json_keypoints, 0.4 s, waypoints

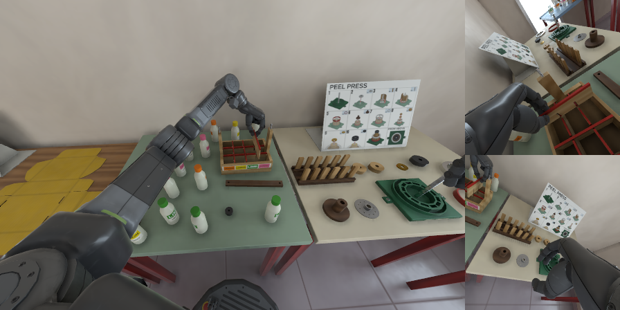R 383 -299 271, 0 0 -100, 100 9 0, 36, tips 15 21 124, 24 72 125, 6 73 125, -10 40 66, -21 39 59. L 648 140 117, -6 -7 -100, -39 92 -4, 0, tips 14 -39 124, 23 -54 125, 7 -54 125, -10 -42 57, -22 -41 52. Base. Camera 101 28 514, 67 27 -69, 35 -94 -2
{"right": {"points": [383.2, -299.6, 390.8, 355.4, -302.0, 270.7, 411.3, -296.7, 270.8], "thumb": [15.1, 21.2, 124.0], "index": [23.7, 72.0, 125.1], "middle": [6.0, 72.6, 125.4], "ring": [-9.7, 40.4, 65.9], "little": [-21.2, 38.9, 59.5]}, "left": {"points": [654.9, 148.5, 236.9, 643.8, 149.6, 117.0, 651.7, 131.1, 117.8], "thumb": [14.4, -38.8, 124.5], "index": [23.4, -54.3, 125.2], "middle": [6.8, -53.5, 125.4], "ring": [-9.8, -42.4, 56.9], "little": [-21.8, -40.9, 51.8]}, "base": [0.0, 0.0, 0.000]}

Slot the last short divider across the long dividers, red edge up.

{"right": {"points": [383.1, -299.4, 390.8, 355.4, -301.8, 270.8, 411.3, -296.5, 270.9], "thumb": [15.2, 21.1, 124.0], "index": [23.7, 71.2, 124.8], "middle": [6.0, 72.7, 125.3], "ring": [-9.8, 40.5, 65.8], "little": [-20.6, 39.1, 59.1]}, "left": {"points": [651.5, 147.8, 228.5, 643.0, 150.1, 108.4, 650.8, 131.7, 109.2], "thumb": [15.4, -46.8, 121.5], "index": [23.4, -51.8, 123.9], "middle": [6.4, -49.5, 123.5], "ring": [-9.9, -42.6, 56.7], "little": [-21.5, -40.9, 51.7]}, "base": [-0.1, -0.2, 0.000]}
